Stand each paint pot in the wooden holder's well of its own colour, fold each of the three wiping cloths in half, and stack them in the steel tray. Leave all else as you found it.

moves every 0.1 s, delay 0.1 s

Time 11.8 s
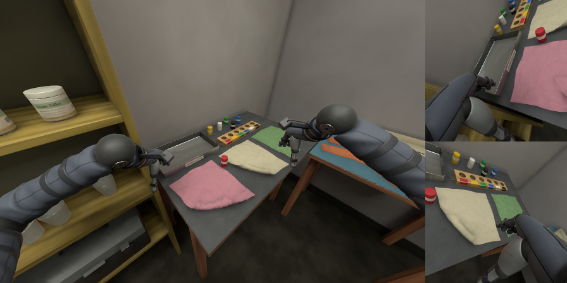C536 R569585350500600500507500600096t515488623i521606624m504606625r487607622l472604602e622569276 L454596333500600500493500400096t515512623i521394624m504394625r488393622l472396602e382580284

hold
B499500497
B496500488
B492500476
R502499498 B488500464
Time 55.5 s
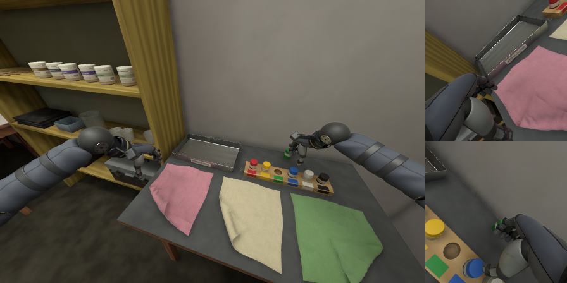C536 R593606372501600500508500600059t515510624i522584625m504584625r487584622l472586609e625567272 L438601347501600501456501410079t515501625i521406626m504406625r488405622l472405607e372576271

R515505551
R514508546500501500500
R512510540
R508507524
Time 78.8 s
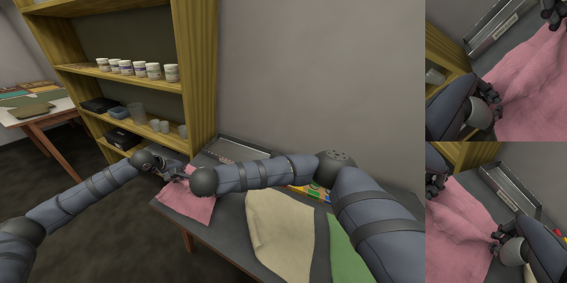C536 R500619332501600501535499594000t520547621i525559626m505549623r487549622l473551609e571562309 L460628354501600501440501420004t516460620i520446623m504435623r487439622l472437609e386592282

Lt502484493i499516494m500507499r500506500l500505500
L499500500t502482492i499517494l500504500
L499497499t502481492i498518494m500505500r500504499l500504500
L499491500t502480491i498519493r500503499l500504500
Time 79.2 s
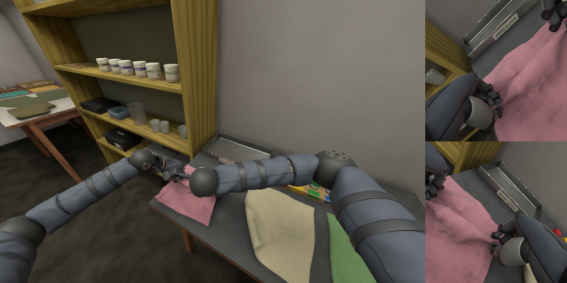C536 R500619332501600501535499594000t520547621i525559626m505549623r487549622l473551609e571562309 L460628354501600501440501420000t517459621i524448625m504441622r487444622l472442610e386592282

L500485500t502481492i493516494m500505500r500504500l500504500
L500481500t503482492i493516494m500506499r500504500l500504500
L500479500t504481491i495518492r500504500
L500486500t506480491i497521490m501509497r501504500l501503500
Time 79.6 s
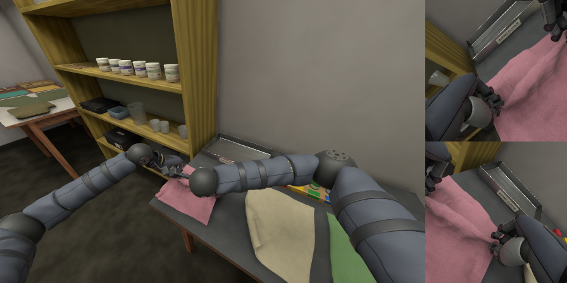C536 R500619332501600501535499594000t520547621i525559626m505549623r487549622l473551609e571562309 L460620354500600501440501420000t511457620i520448626m503440625r487450622l472448610e386589284

Lt507479491i498522490m501510496l501503500
hold
Lt506478490r500501500
Lm501510496
hold
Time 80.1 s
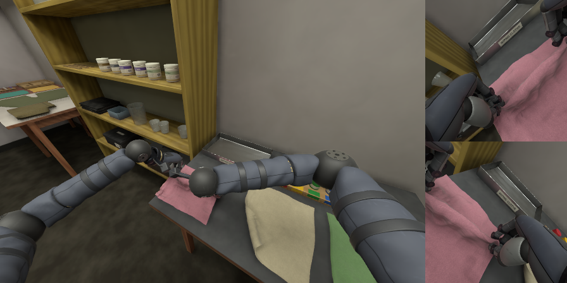C536 R500619331501600501535499594000t520547621i525559626m505549623r487549622l473551609e571562309 L460619354500600501440501420000t512456621i523450626m504441625r488452622l473451610e386589284

R500490500501499500500 L500490500501501500500t506477489
R501474499502499499500e501476501 L499474500502502499500e496487503
R501464498503499499500e500464501 L498464500502502498500e496490502
R500462498503498499500e499459499 L499462499503502497500e497487504
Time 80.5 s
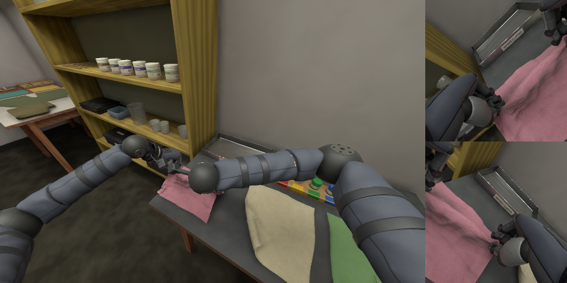C536 R500609331501600504534496594000t520547621i525559627m505549623r487549622l473551609e571554309 L459609354502600503438504422000t512456621i523450626m504442626r488453622l473451610e385586285

R502463499503498498500e502462497 L500463499503503498500
R504463501503498498500e503460494 L500463498503503498500
R507466503503496499500e509463491 L502466496502499498500
R510470504503492500500e519475490 L503469493502493498500
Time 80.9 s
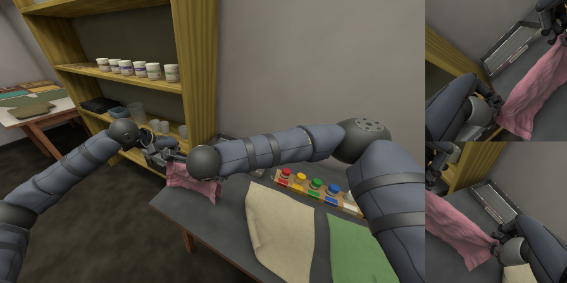C536 R501595332503600508531492595000t520547621i525559626m505549623r487549622l473551609e572540308 L460595353505600507436509424000t512456621i523450626m504442626r488453622l473451610e384581286

R513474506502488500500 L505474491502489499500
R517478508502485499500 L507479490502486499500
R513486506501488499500 L506486492501489499500
R506494502
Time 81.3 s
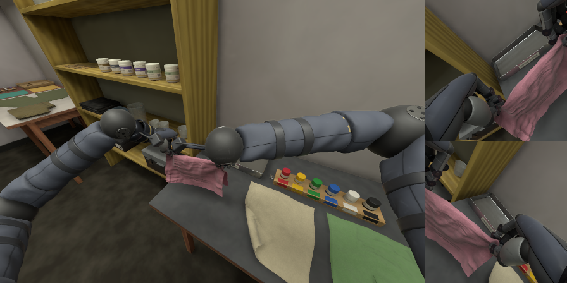C536 R507584335502599512511488599000t520547621i525559626m505549623r487549622l473551609e584532302 L462584349506599511451513414000t512456621i523450626m504442626r488453622l473451610e384577290

L499499500500499500500
hold
hold
R501501500 B501500498
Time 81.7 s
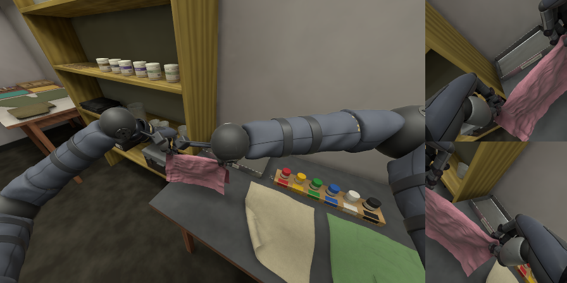C536 R507583335502599512510488599000t520547621i525559626m505549623r487549622l473551609e585532302 L463584349506599511452513413000t512456621i523450626m504442626r488453622l473451610e385577290

B505500487
L499501501 B512500469
R502502502 L501502502 B518499452
R504502503 L503502503 B522499443
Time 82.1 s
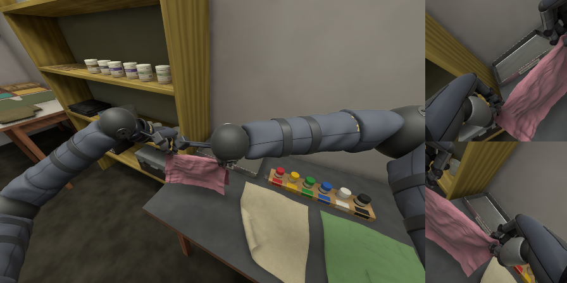C536 R508583335502599512510488599000t520547621i525559626m505549623r487549622l473551609e586532302 L463584349506599511452513413000t512456621i523450626m504442626r488453622l473451610e386577290

L503501502m501511495 B523499442
B521499448
B516499459
B509500476
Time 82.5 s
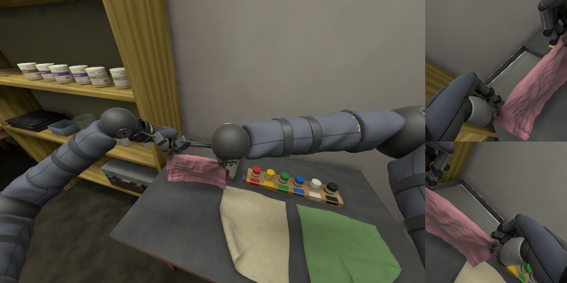C536 R508584335502599511510488599000t520547621i525559626m505549623r487549622l473551609e583532302 L463584349506599511452512413000t512456621i523450626m504442626r488453622l473451610e384577287

R499500498501500500500
R498499498 L496499498
hold
hold
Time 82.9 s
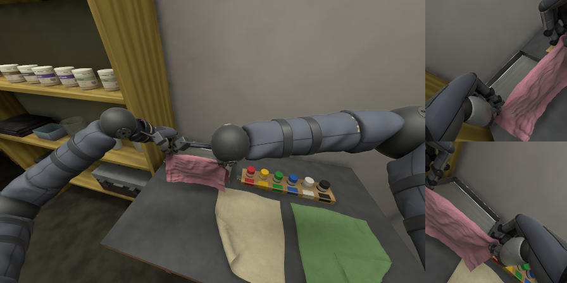C536 R507584335502599512510488599000t520547621i525559626m505549623r487549622l473551609e585532302 L463584349506599511452513413000t512456621i523450626m504442626r488453622l473451610e385577290

hold
hold
hold
hold
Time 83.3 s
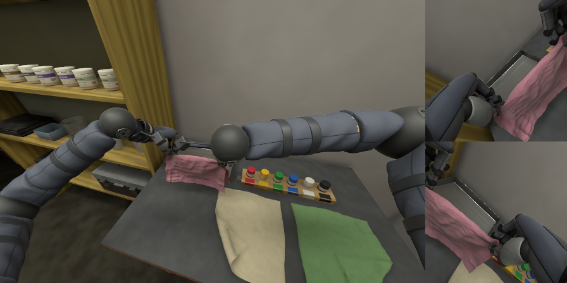C536 R507584335502599512510488599000t520547621i525559626m505549623r487549622l473551609e585532302 L463584349506599511452513413000t512456621i523450626m504442626r488453622l473451610e385577290

R500500500 L500500500
hold
hold
hold
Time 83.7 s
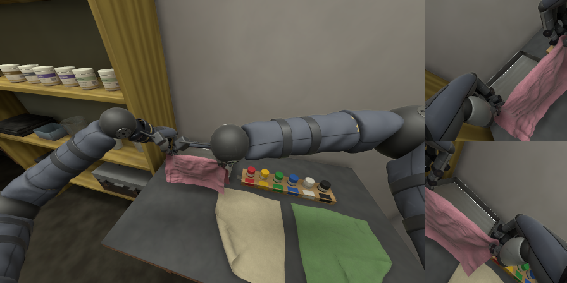C536 R507584335502599512510488599000t520547621i525559626m505549623r487549622l473551609e585532302 L463584349506599511452513413000t512456621i523450626m504442626r488453622l473451610e385577290

hold
hold
hold
hold
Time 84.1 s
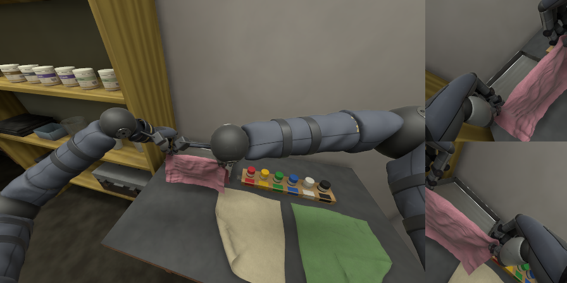C536 R507584335502599512510488599000t520547621i525559626m505549623r487549622l473551609e585532302 L463584349506599511452513413000t512456621i523450626m504442626r488453622l473451610e385577290

hold
R491508515 L490508515
R482517532 L481517532
R481522539 L480523539499500500500
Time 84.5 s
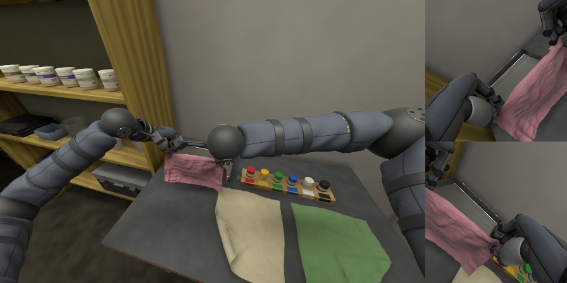C536 R503587342502599512510488599000t520547621i525559626m505549623r487549622l473550609e580535305 L458587356506599511452513413000t512456621i523450626m504442626r488453622l473451610e384578289

R486523540 L485524540
R496522538500500501500 L494522538
R504521535 L502521536500500501500
R508521535 L507522535
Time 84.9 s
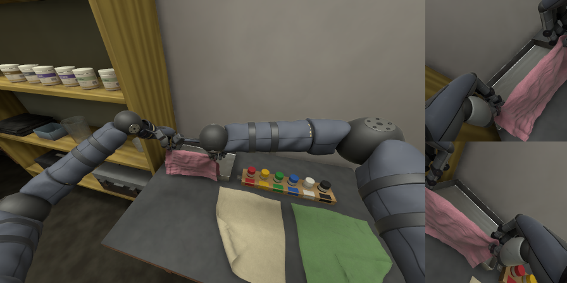C536 R500596357502599511510489599000t520547621i525559626m505549623r487549622l473550609e576540307 L455596371506599510452511413000t512456621i523450626m504442626r488453622l473451610e388581291

R511523535499500500500 L510523535
R512523535 L510523535500500500500
R512522534 L511522534499500501500
R511522531499500500500 L510522531499500501500
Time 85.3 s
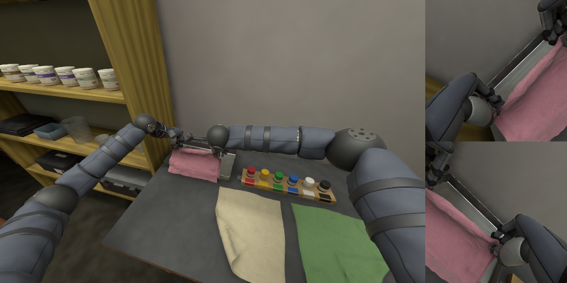C536 R504606372502599510510490599000t520547621i525559626m505549623r487549622l473550609e574546308 L459606386506599508452510413000t512456621i523450626m504442626r488453622l473451610e398584299

R510522528498500501500 L509522528499500501500
R508523524497500501500 L507522525498500502500
R508523522496500500500 L507522522497500503500
R508521520497500500500 L507521519497500502500
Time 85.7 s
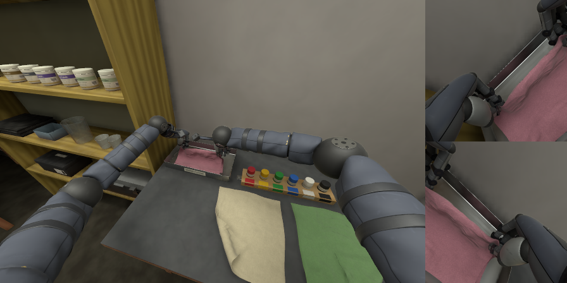C536 R507616383501600506510494599000t520547621i525559626m505549623r487549622l473550609e571553309 L463616397503600504452505413000t512456621i523450626m504442626r488453622l473451610e410584306

R507519518497500501500 L506519518498500502500
R506517516497500501500 L505518516498500502500
R505515513 L504514514
R503509508499500500500 L502508508500500501500
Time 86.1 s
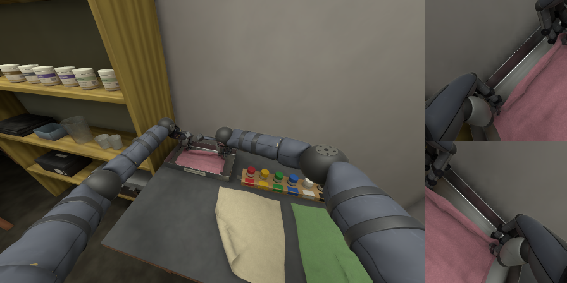C536 R510624391500600501510499599000t520547621i525558626m505549623r487549622l473550609e565559310 L465624405501600500452500413000t512456621i523450626m504442626r488453622l473451610e422583311

hold
L499499500500500500500
hold
L500500500
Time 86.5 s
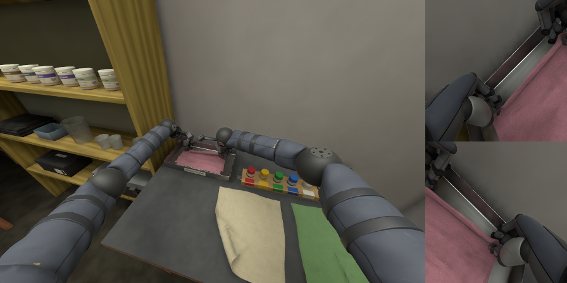C536 R510625392500600500510500599000t520547621i525558626m505549623r487549622l473550609e563561310 L466625406500600500452500413000t512456621i523450626m504442626r488453622l473451610e425582312

Ri495479492 Li496520490m500510495l499500500
Rt497506497i496492497m499507501r499510502l497510503 Lt504492497i498506497m500500498r499490502l497491502
R501499500t495476505i497514501m499526504r499526503l496529502 L500498499t503522505i500478503m500484501r498471503l495472503
R501498500t496458504i498528500m499539503r497542500l499539498 Lt504541504i499463501m501471500r499456500l499459498
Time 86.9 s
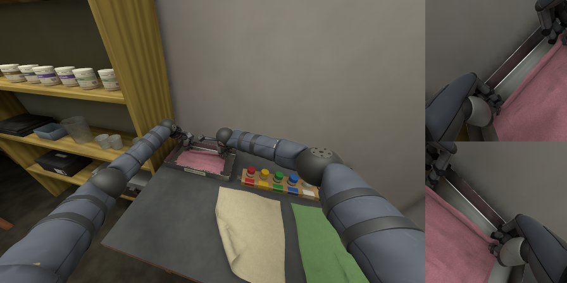C536 R510625392500600500510500599000t518545622i523560627m504557625r486559624l469562612e563561310 L466625406500600500452500412000t512457621i523446626m504437626r487442624l469440612e425582312

Rt497455503i499531500m500538501r500531499 L500498501t503546502i499459499m500468499r500467498l503468496
R500499502502500500500t499470499i498523498r502517498 L501499503501500499500t501529499i498475497r502483497l504481495
R501499506503500500500i498512498r502509498l502509497 L503499506503500499500i499489498r501491498l502491497
R502497508504500500500m500506499 L503497507504500498500t500503500m500494499l501495498
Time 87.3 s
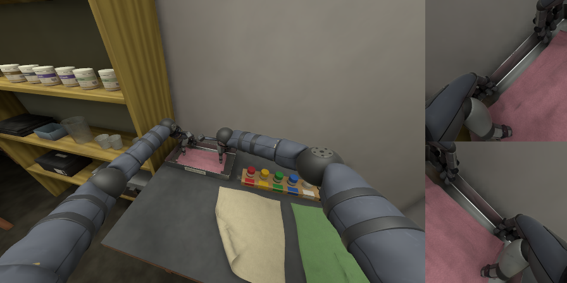C536 R511625394500600502510498599077t515500625i521592626m504592626r487591623l471592608e563561310 L466625408501600502452502412078t515500624i521407626m504408626r487409622l472406608e426582312

R502493506505500500500t500499500m500505499 L503492507504500498500m500495499
R502483502506500499500 L501483503505500497500
R500474497506500499500m500502499 L500474497506500497500
R496472486505500499500m500499500 L495473487505500497500m500501501e472501491
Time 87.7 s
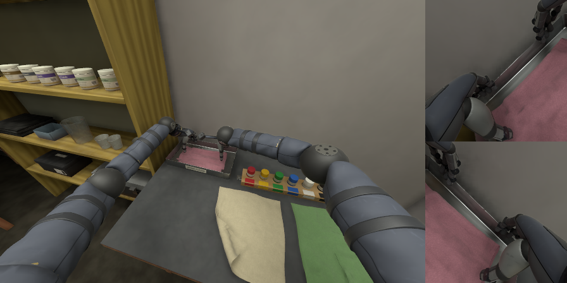C536 R511619395501600510510490599081t515499625i521594625m504597625r487595622l472596607e565559310 L467619409505600508452510413082t515501625i521406626m504403625r487405622l473407608e424582312

R491474474504500500500m500498500 L492475476503500498500m500502501
R488480463 L488481464501500499500
R486486455 L486486456
R485488452499500500500 L485488452499500500500m500501500
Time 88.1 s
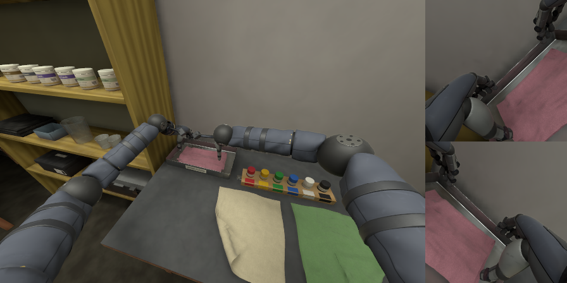C536 R507609383501599515510485598080t515499625i521594625m504595625r487595622l472596607e572551309 L463609397507599513452515413081t515501625i521406626m504405626r487405622l473407608e410584306

R485488451498500500500 L486488452498500500500
R492489450 L491489451
R502490451497500500500 L499490451498500500500
R517493456 L513492455e484497487
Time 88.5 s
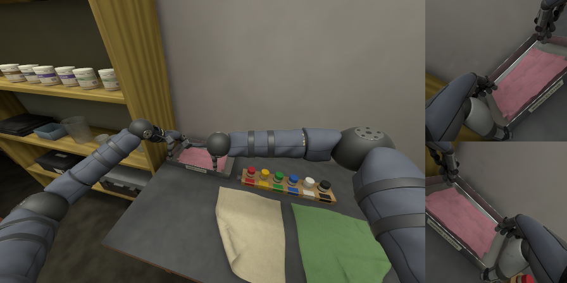C536 R503604361501599514510486598080t515499625i521594625m504595625r487595622l472596607e577545308 L458604376507599512452514413080t515501625i521406626m504406625r487405622l473407608e394585294

R532495463497500500500 L526494460499499500500
R543500472496500500500 L538498468500499500500
R548502480496500500500 L545502476500499500500
R550504484497500500500 L548503481500499500500
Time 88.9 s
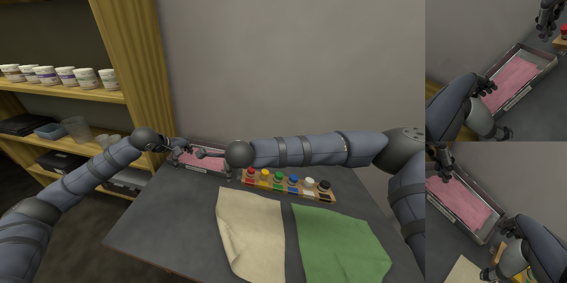C536 R518602346501599510510490599080t515499625i521594625m504595625r487595622l472596607e591542302 L471602360506599512454514413080t515501625i521406626m504406625r487405622l473407608e391586292

R550504486497500500500 L549503482501499500500
R550503486497500500500 L549502482501499499500
R550503485497500500500 L548502482501499499500
R550503485 L548502483
